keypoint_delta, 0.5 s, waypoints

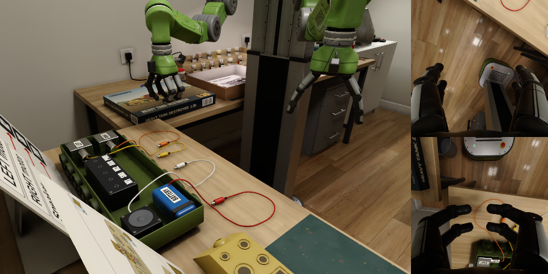R -130 319 869, 0 100 0, 75 0 -67, 24, tips 18 -20 131, 18 20 131, -18 20 131, -18 -20 131. L 278 251 619, 0 100 0, -91 0 41, 126, tips 18 74 147, 18 -74 147, -18 -74 147, -18 74 147. Base. Camera 420, 0 46 89, 100 0 0

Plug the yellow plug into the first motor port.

R501500499496500503503500497t500499500i500500500m500500500r500500500 L501501499500499499500499499 B549578455
